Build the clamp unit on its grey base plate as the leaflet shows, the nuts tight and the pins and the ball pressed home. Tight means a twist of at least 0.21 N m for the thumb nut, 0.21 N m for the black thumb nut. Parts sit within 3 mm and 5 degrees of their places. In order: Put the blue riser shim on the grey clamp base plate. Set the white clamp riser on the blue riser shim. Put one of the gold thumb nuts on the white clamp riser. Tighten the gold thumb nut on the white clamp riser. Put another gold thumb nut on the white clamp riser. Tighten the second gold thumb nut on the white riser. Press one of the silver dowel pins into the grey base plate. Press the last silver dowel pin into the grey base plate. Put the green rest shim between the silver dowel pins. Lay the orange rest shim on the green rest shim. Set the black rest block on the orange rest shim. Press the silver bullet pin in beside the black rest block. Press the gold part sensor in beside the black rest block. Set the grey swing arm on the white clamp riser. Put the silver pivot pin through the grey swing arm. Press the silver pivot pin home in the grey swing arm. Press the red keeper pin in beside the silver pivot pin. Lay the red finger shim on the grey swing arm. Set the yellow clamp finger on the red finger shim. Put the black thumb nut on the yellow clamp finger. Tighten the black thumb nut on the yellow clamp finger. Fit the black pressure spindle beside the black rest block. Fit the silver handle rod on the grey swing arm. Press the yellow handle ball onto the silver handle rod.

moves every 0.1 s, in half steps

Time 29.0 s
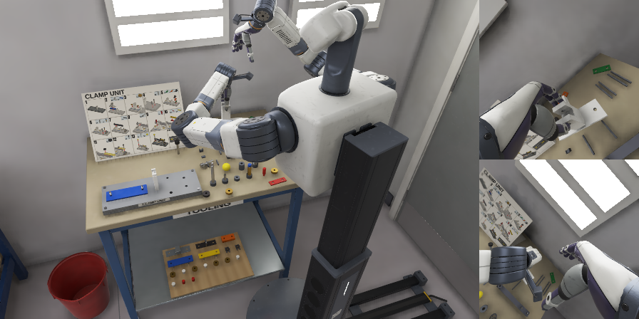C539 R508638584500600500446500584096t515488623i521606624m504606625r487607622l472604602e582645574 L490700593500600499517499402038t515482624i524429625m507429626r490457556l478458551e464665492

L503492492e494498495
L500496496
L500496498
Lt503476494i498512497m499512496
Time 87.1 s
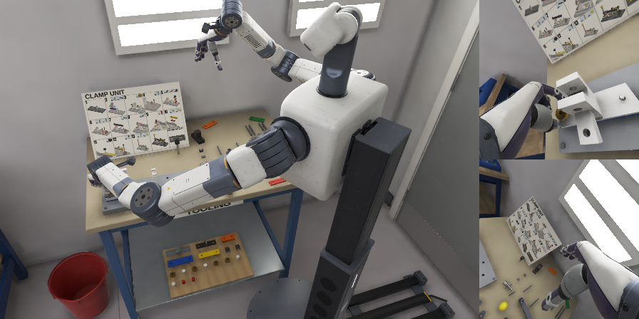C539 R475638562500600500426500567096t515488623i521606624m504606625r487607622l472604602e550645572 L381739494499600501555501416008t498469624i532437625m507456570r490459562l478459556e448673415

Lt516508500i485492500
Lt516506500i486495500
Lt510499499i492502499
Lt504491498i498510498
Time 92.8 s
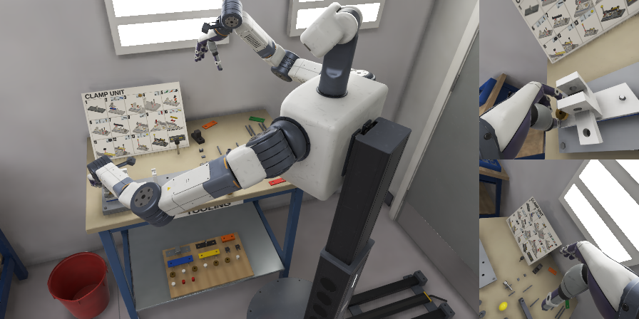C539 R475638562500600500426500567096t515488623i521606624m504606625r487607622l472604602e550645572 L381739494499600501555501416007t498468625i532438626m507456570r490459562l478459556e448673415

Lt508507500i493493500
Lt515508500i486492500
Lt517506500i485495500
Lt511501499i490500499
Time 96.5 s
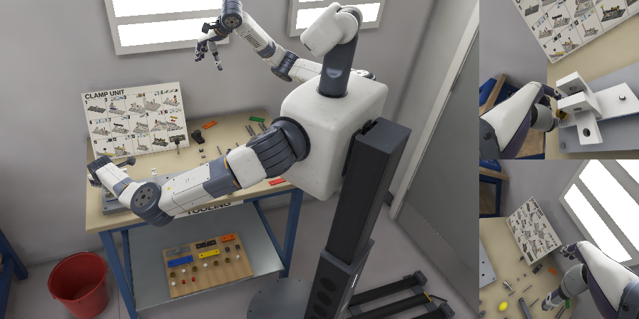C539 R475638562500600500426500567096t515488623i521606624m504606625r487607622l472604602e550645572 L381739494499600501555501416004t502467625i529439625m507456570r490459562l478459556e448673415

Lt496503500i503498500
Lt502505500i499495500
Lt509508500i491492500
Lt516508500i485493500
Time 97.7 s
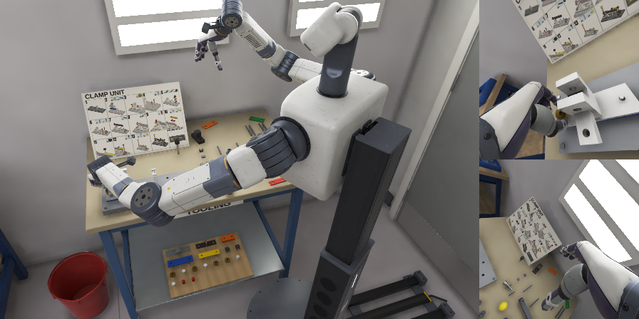C539 R476638562500600500426500567096t515488623i521606624m504606625r487607622l472604602e550645572 L381739495499600501555501416013t515473625i516434626m507456570r490459562l478459556e448673415

Lt496484497i505514496
Lt495483497i505515496
Lt497482497i504516496
Lt498482497i502516496
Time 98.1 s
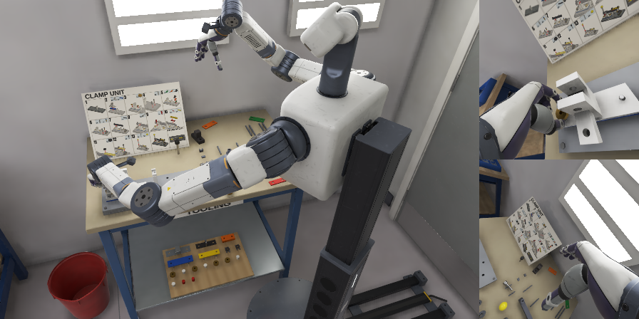C539 R476638562500600500426500567096t515488623i521606624m504606625r487607622l472604602e550645572 L381738494499600501555501416009t506470625i525437626m507456570r490459562l478459556e448673415

Lt501482497i500516495
Lt496496499i503503499
Lt496500500i504501500
Lt495502500i504499500
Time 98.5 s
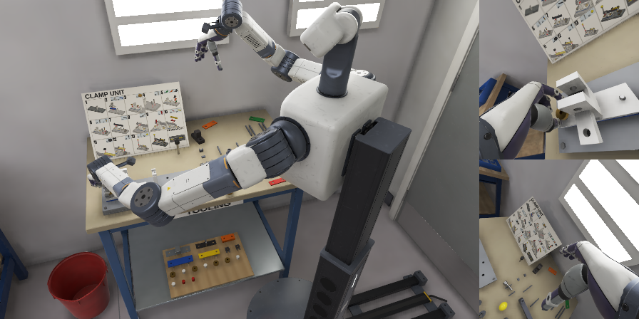C539 R475638562500600500426500567096t515488623i521606624m504606625r487607622l472604602e550645572 L381739494499600501555501416006t500468624i531439626m507456570r490459562l478459556e448673415

Lt499503500i501497500
Lt506507500i494493500
Lt514508500i487492500
Lt517507500i484494500
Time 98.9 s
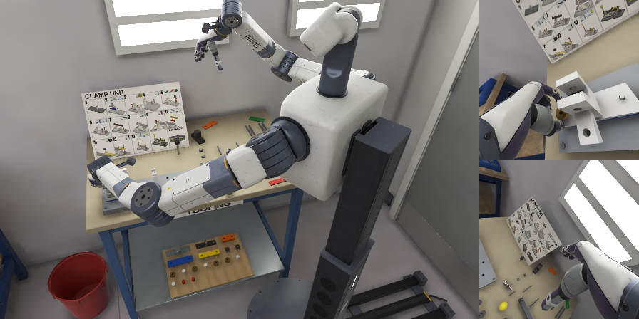C539 R475638562500600500426500567096t515488623i521606624m504606625r487607622l472604602e550645572 L381739494499600501555501416017t508475625i523431626m507456570r490459562l478459556e448673415

Lt512502500i489499500
Lt506494499i496506499
Lt502487497i501513497
Lt501484497i502515497
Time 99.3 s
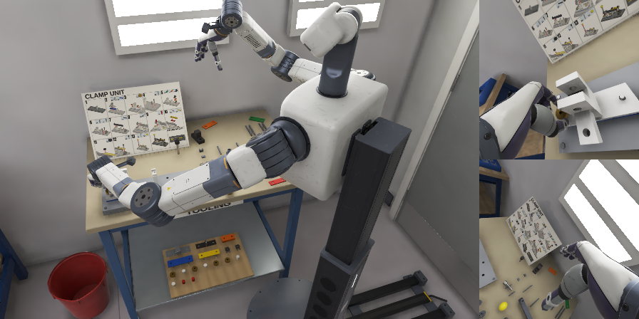C539 R475638562500600500426500567096t515488623i521606624m504606625r487607622l472604602e550645572 L381739494499600501555501416013t517473624i516434625m507456570r490459562l478459556e448673415

Lt497486497
Li502514497
Lt496486497i503514496
Lt496485497i504514496
Lt496484496i505515495
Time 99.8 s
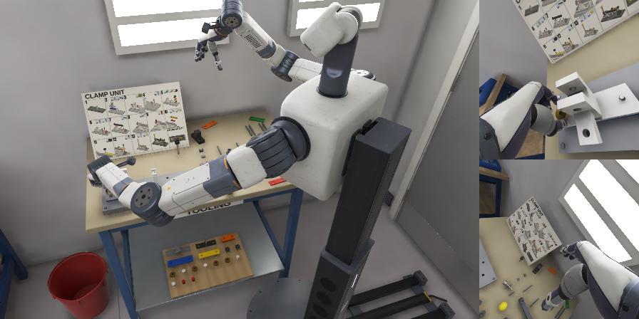C539 R476638562500600500426500567096t515488623i521606624m504606625r487607622l472604602e550645572 L381739495499600501555501416012t512472625i519435626m507456570r490459562l478459556e448673415

Lt496483497i504515496
Lt497482497i503516496
Lt499482498i501516496
Lt501482497i499516495
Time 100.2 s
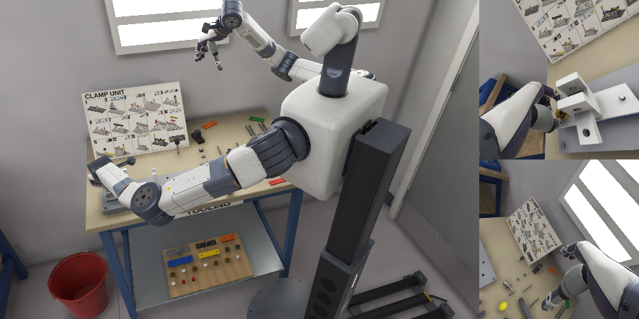C539 R476638562500600500426500567096t515488623i521606624m504606625r487607622l472604602e550645572 L381739494499600501555501416007t504469625i527438626m507456570r490459562l478459556e448673415

Lt496498499i504502499
Lt495501500i505499500
Lt497503500i503497500
Lt503506500i497494500
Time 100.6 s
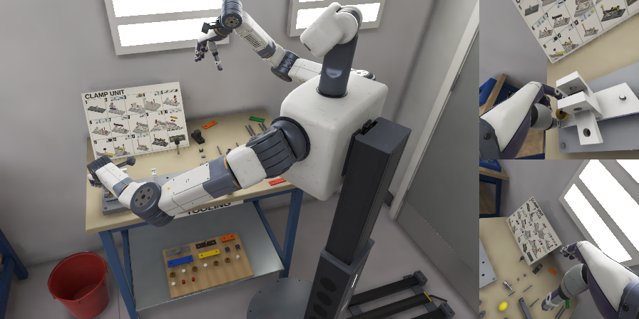C539 R475638562500600500426500567096t515488623i521606624m504606625r487607622l472604602e550645572 L381739494499600501555501416007t498469625i532437626m507456570r490459562l478459556e448673415

Lt511508500i489492500
Lt516508500i484493500
Lt515504500i487497500
Lt509497499i493504499
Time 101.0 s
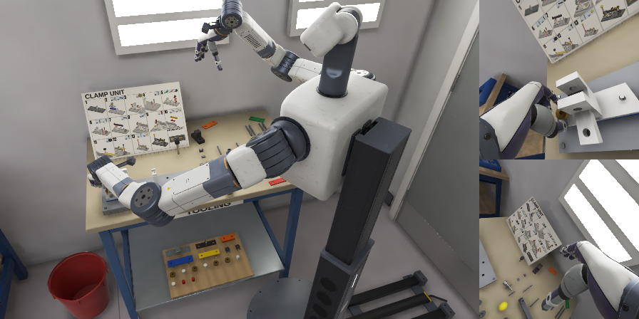C539 R475638562500600500426500567096t515488623i521606624m504606625r487607622l472604602e550645572 L381739494499600501555501416018t516476625i516430626m507456570r490459562l478459556e448673415

Lt503489498i499511498
Lt501485497i502515497
Lt497486497i502514497
hold
Lt497486496i503514496
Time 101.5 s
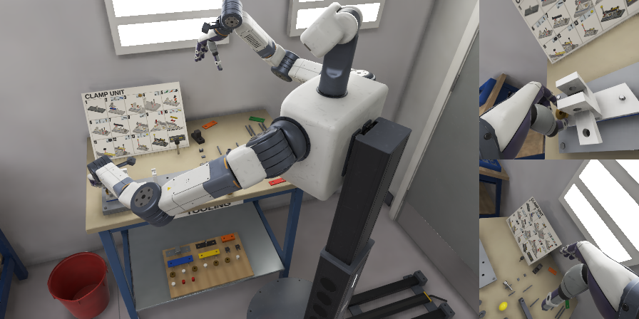C539 R476638562500600500426500567096t515488623i521606624m504606625r487607622l472604602e550645572 L381739494499600501555501416013t515473625i515434625m507456570r490459562l478459556e448673415

Lt496485497i504514496
Lt496484497i506515496
Lt496483497i505515496
Lt497482497i504516496
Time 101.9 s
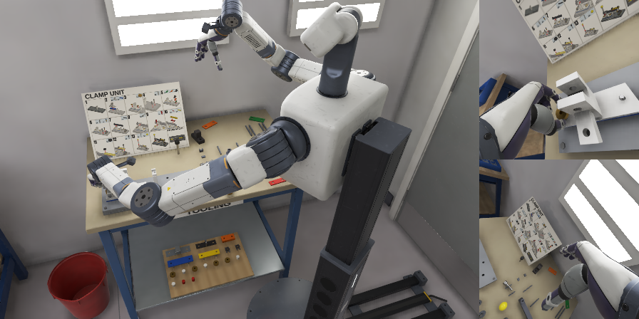C539 R476638562500600500426500567096t515488623i521606624m504606625r487607622l472604602e550645572 L381739494499600501555501416011t509472625i523435626m507456570r490459562l478459556e448673415

Lt499482497i501516496
Lt501482497i499516495
L500502500t496497500i503503500
Lt495500500i504500500
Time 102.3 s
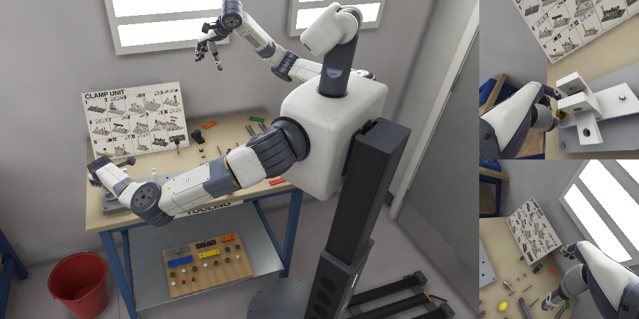C539 R475638562500600500426500567096t515488623i521606624m504606625r487607622l472604602e550645572 L381739494499600501555501416005t500467625i530439626m507456570r490459562l478459556e448673415

Lt496502500i504499500
Lt500504500i500496500
Lt508508500i493493500
Lt515508500i485492500
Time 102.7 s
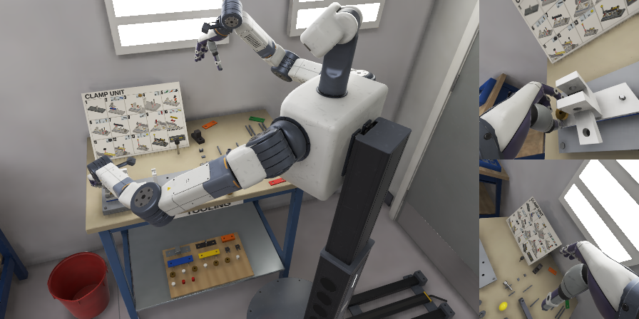C539 R475638562500600500426500567096t515488623i521606624m504606625r487607622l472604602e550645572 L381739494499600501555501416013t503472625i527433626m507456570r490459562l478459556e448674415

Lt517506500i485494500
Lt511501499i490500499
Lt505493498i497508498
Lt501486497i501514497
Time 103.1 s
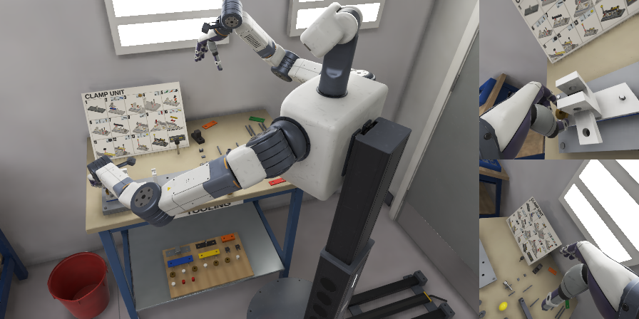C539 R475638562500600500426500567096t515488623i521606624m504606625r487607622l472604602e550645572 L381739494499600501555501416014t517474624i515433625m507456570r490459562l478459556e448674415

Lt501485497i502515497
Lt497487497
Lt497487497i503514497
Lt496486497i504514496
Lt496485497i505515496
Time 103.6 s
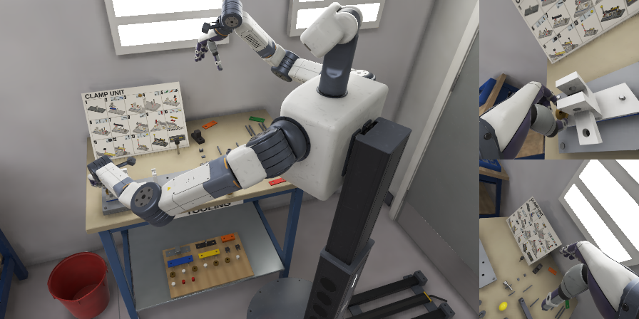C539 R476638562500600500426500567096t515488623i521606624m504606625r487607622l472604602e550645572 L381739494499600501555501416013t514473624i517434626m507456570r490459562l478459556e448674415

Lt496484497i505515496
Lt497482497i504516496
Lt498482497
Lt500482497i500516495
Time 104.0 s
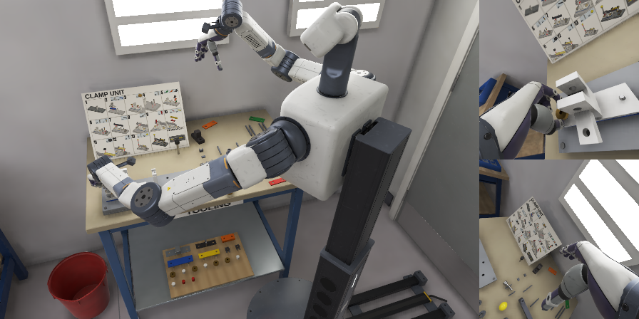C539 R476638562500600500426500567096t515488623i521606624m504606625r487607622l472604602e550645572 L381739494499600501555501416008t505470625i526437626m507456570r490459562l478459556e448673415

Li498516495
Lt496499500i504502500
Lt495502500i504498500
Lt497504500i502497500
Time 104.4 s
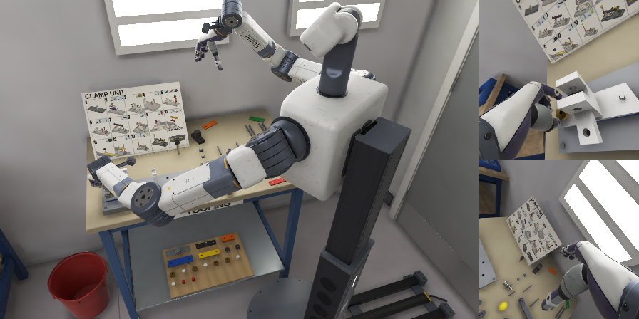C539 R475638562500600500426500567096t515488623i521606624m504606625r487607622l472604602e550645572 L381739494499600501555501416005t499468624i531439626m507456570r490459562l478459556e448674415

Lt504507500i496494500
Lt512508500i488492500
Lt517507500i484493500
Lt514503500i488498500
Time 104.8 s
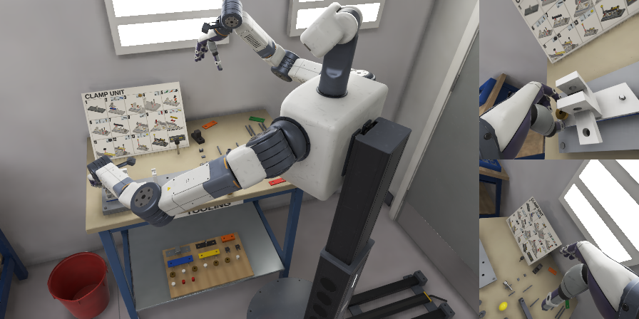C539 R475638562500600500426500567096t515488623i521606624m504606625r487607622l472604602e550645572 L381739494499600501555501416017t510475625i521430626m507456570r490459562l478459556e448674415

Lt508496499i495505499
Lt503488498i500512498
Lt501484497i502515497
Lt497486497i502514497
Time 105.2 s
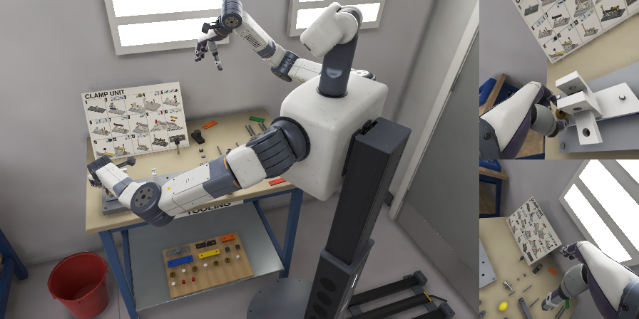C539 R475638562500600500426500567096t515488623i521606624m504606625r487607622l472604602e550645572 L381739494499600501555501416013t517473624i515434626m507456570r490459562l478459556e448674415

hold
Lt496486497i503514496
Lt496485497i504515496
Lt496484497i505515496
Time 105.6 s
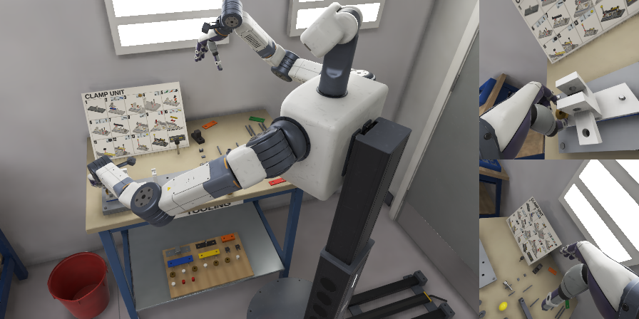C539 R476638562500600500426500567096t515488623i521606624m504606625r487607622l472604602e550645572 L381739494499600501555501416013t513473625i518434626m507456570r490459562l478459556e448674415

Lt496483497i504516496
Lt497482497i503516496
Lt499482497i501517495
Lt501482497
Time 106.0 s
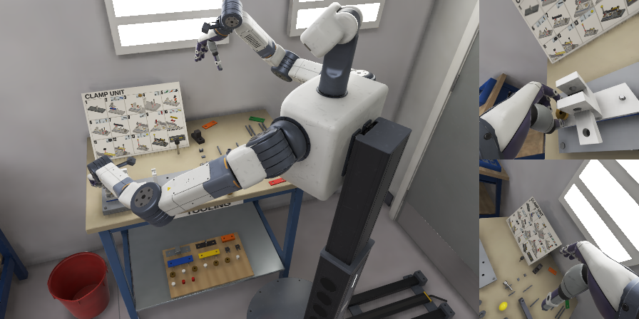C539 R475638562500600500426500567096t515488623i521606624m504606625r487607622l472604602e550645572 L381739494499600501555501416007t504469625i527438626m507456570r490459562l478459556e448673415

Lt496497500i503503500
Lt495501500i504499500
Lt497503500
Lt502505499i499495499
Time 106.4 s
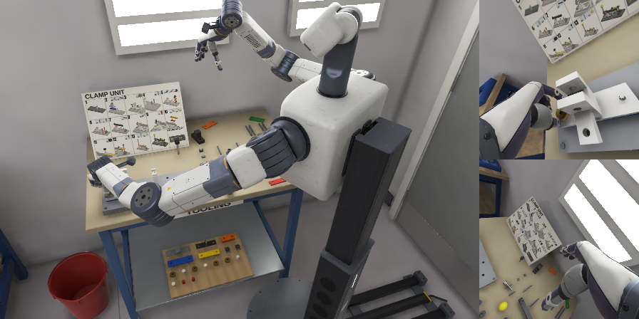C539 R475638562500600500426500567096t515488623i521606624m504606625r487607622l472604602e550645572 L381739494499600501555501416006t498468625i532438626m507456570r490459562l478459556e448674415

Lt509508500i491492500
Lt516508500i485492500
Lt516506500i486495500
Lt510499499i492502499
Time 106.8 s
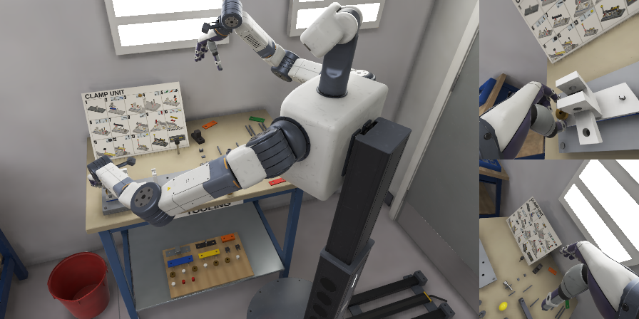C539 R475638562500600500426500567096t515488623i521606624m504606625r487607622l472604602e550645572 L381739494499600501555501416019t513476625i518430626m507456570r490459562l478459556e448674415

Lt504491498i498510498
Lt501485497i501515497
Lt497486497i502515497
hold
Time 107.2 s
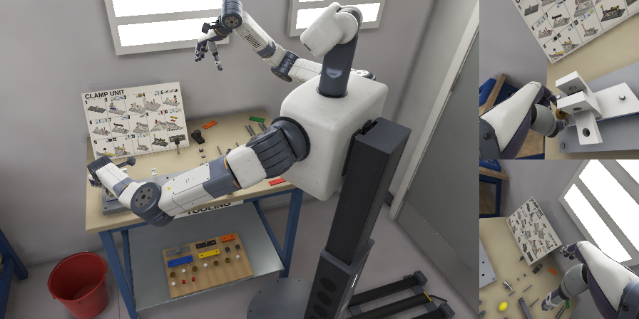C539 R475638562500600500426500567096t515488623i521606624m504606625r487607622l472604602e550645572 L381739494499600501555501416013t516473624i515434625m507456570r490459562l478459556e448674415

Lt497486497i503514496
Lt496486497i504514496
Lt496485497i505515496
Lt496483497i505515496
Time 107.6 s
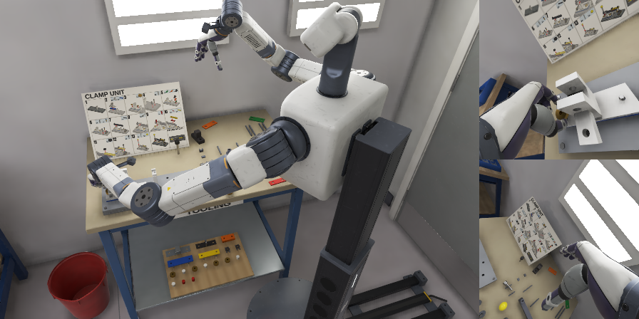C539 R476638562500600500426500567096t515488623i521606624m504606625r487607622l472604602e550645572 L381739494499600501555501416012t512473624i519435626m507456570r490459562l478459556e448674415

Lt497482497i504516496
Lt498482497i502516496
Lt500482497i500516495
Lt496496500i503504500
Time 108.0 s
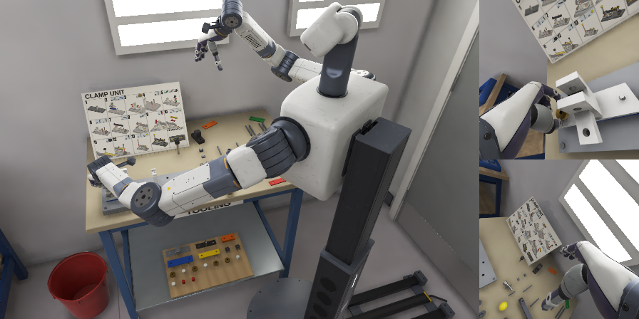C539 R476638562500600500426500567096t515488623i521606624m504606625r487607622l472604602e550645572 L381739494499600501555501416006t503468624i528438626m507456570r490459562l478459556e448673415

Lt496500500i504501500
Lt496502500i504499500
L500502500t499504500i501497499
Lt506507500i494493500
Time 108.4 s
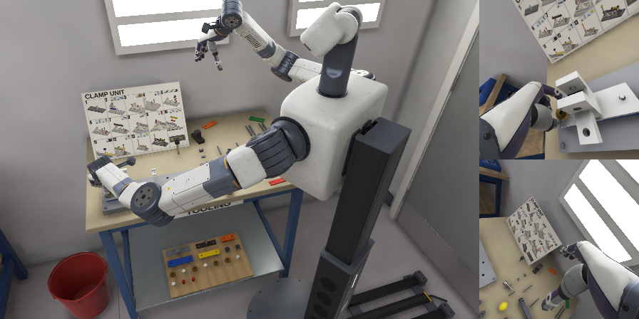C539 R475638562500600500426500567096t515488623i521606624m504606625r487607622l472604602e550645572 L381739494499600501555501416007t498469625i532438626m507456570r490459562l478459556e448674415

Lt514508500i487492500
Lt517506500i484494500
Lt512502500i489499500
Lt506494499i496506499
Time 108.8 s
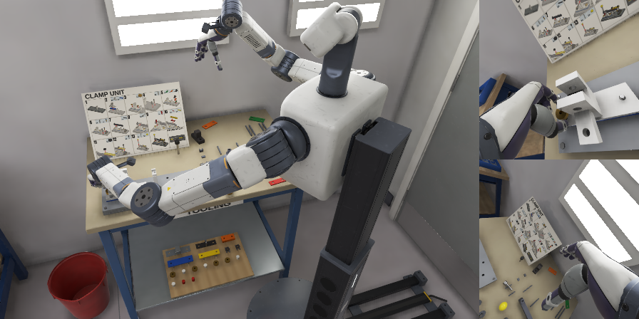C539 R475638562500600500426500567096t515488623i521606624m504606625r487607622l472604602e550645572 L381739494499600501555501416018t516476625i516430626m507456570r490459562l478459556e448674415

Lt502487498i501513498
Lt501485497i502515497
Lt497487497i502514497
Lt497487496i502514496
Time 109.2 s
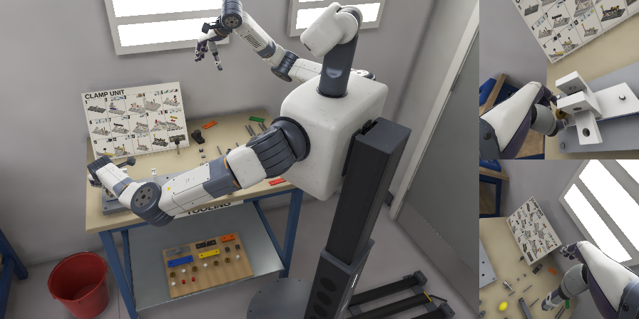C539 R475638562500600500426500567096t515488623i521606624m504606625r487607622l472604602e550645572 L381739494499600501555501416013t516473625i516434626m507456570r490459562l478459556e448674415

Lt496486497i503514496
Lt496485497i504514496
Lt495484497i505515496
Lt496483497i504515496
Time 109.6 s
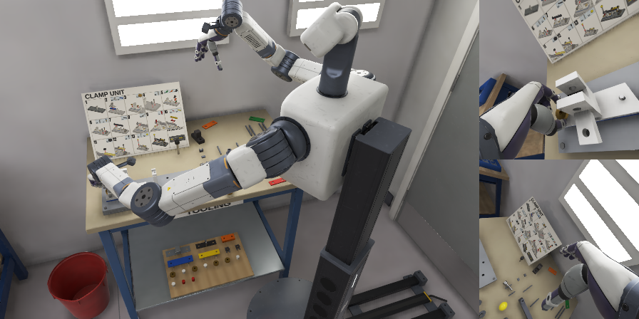C539 R476638562500600500426500567096t515488623i521606624m504606625r487607622l472604602e550645572 L381739494499600501555501416012t511472625i520435626m507456570r490459562l478459556e448674415

Lt498482497i503516496
Lt500482497i501516495
Lt502482497i499516495
Lt495498500i503502500
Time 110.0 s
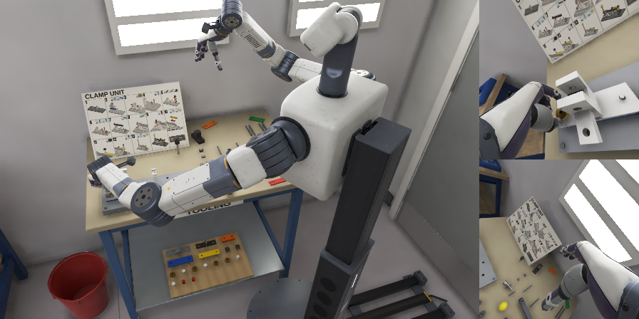C539 R475638562500600500426500567096t515488623i521606624m504606625r487607622l472604602e550645572 L381739494499600501555501416004t502467625i529439626m507456570r490459562l478459556e448674415

Lt494501500i504499500
Lt497503500i503498500
Lt503506500i497494500
Lt511508500i489492500
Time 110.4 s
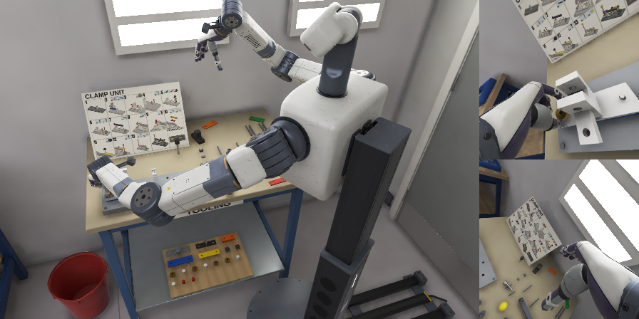C539 R475638562500600500426500567096t515488623i521606624m504606625r487607622l472604602e550645572 L381739494499600501555501416010t500471625i530435626m507456570r490459562l478459556e448674415

Lt516508500i484493500
Lt515504499i487497499
Lt509498499i493503499
Lt503490498i499511498
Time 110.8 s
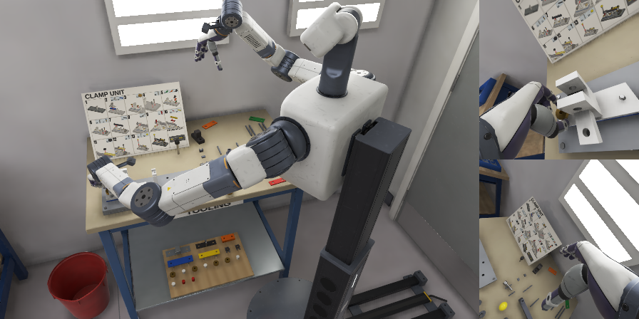C539 R475638562500600500426500567096t515488623i521606624m504606625r487607622l472604602e550645572 L381739494499600501555501416016t517474624i515432625m507456570r490459562l478459556e448674415

Lt501485497i502515497
Lt497486497i502514497
Li502514497
Lt497486497i503514497
Lt496485497i504514496
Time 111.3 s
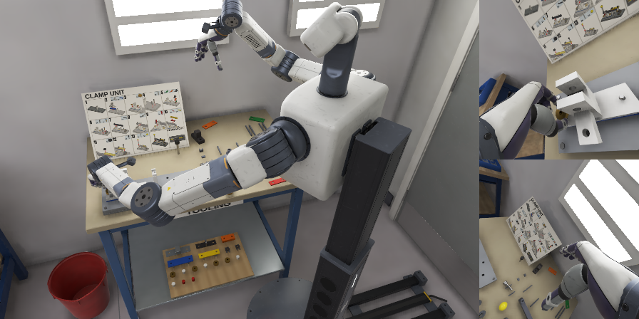C539 R476638562500600500426500567096t515488623i521606624m504606625r487607622l472604602e550645572 L381739494499600501555501416013t514473625i516434626m507456570r490459562l478459556e448674415

Li505515496
Lt496483497i505515496
Lt497482497i504516496
Lt498482497i502517495
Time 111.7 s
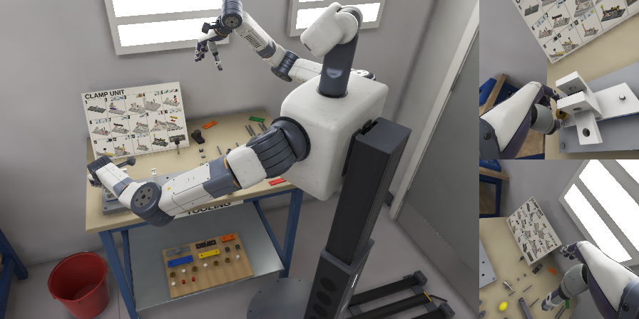C539 R476638562500600500426500567096t515488623i521606624m504606625r487607622l472604602e550645572 L381739494499600501555501416009t506470625i526437626m507456570r490459562l478459556e448674415

Lt501482497
Lt496497500i503503500
Lt495500500i504500500
Lt495502500i504499500
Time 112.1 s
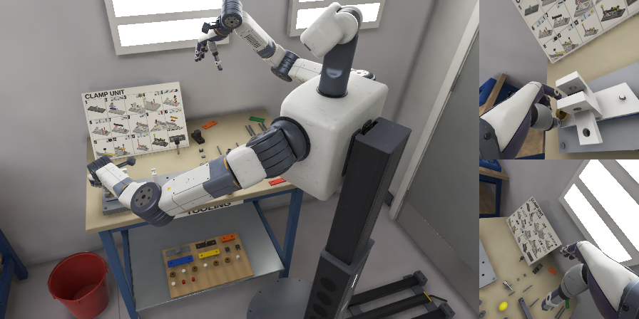C539 R475638562500600500426500567096t515488623i521606624m504606625r487607622l472604602e550645572 L381739494499600501555501416005t499467625i531439626m507456570r490459562l478459556e448674415

Lt500504500i500496500
Lt508508500i493493500
Lt516508500i486492500
Lt517506500i485495500
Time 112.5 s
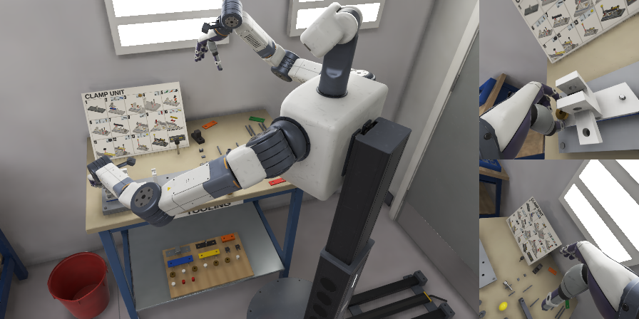C539 R475638562500600500426500567096t515488623i521606624m504606625r487607622l472604602e550645572 L381739494499600501555501416015t506474625i525432626m507456570r490459562l478459556e448674415

Lt511500499i490500499
Lt505493498i497508498
Lt501486497i501514497
Lt501485497i502515497
Lt497487497
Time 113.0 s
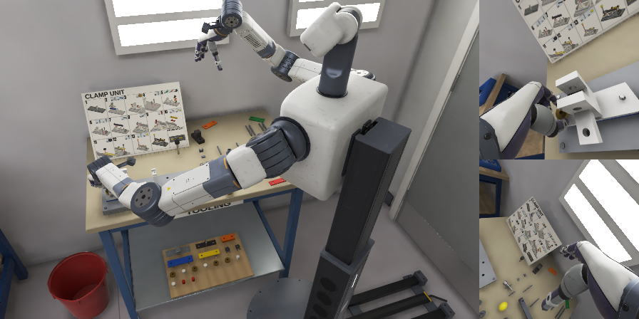C539 R475638562500600500426500567096t515488623i521606624m504606625r487607622l472604602e550645572 L381739494499600501555501416013t516473624i515434625m507456570r490459562l478459556e448674415

Lt497487497
Lt496486497i504514496
Lt496485497i505514496
Lt495484497i505515496
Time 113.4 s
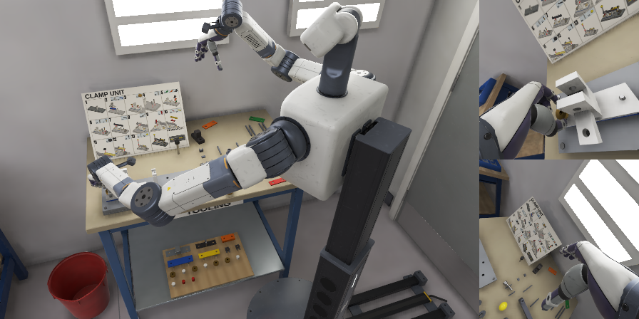C539 R476638562500600500426500567096t515488623i521606624m504606625r487607622l472604602e550645572 L381739494499600501555501416012t511472625i520435626m507456570r490459562l478459556e448674415

Lt496483497i504516496
Lt498482497
Lt500482497i500516495
Li498516495
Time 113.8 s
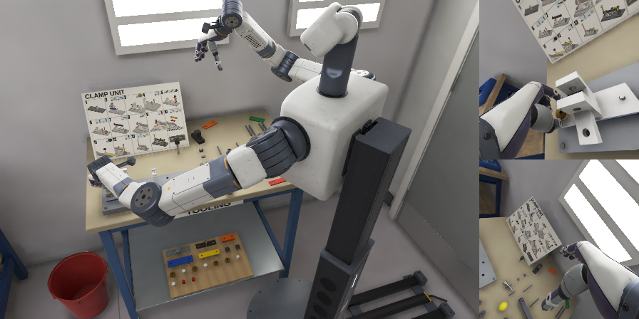C539 R476638562500600500426500567096t515488623i521606624m504606625r487607622l472604602e550645572 L381739494499600501555501416007t503468625i527438626m507456570r490459562l478459556e448674415

Lt495499500i504502500
Lt495502500i505499500
Lt497503500i502497500
Lt504507500i496494500
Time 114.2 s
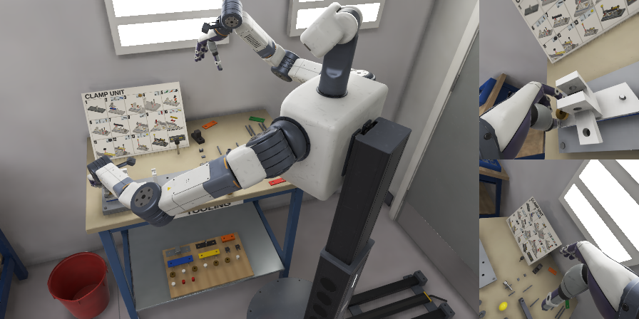C539 R475638562500600500426500567096t515488623i521606624m504606625r487607622l472604602e550645572 L381739494499600501555501416008t498469625i532437626m507456570r490459562l478459556e448674415

Lt512508500i488492500
Lt517507500i484493500
Lt514503500i488498500
Lt508496499i495505499
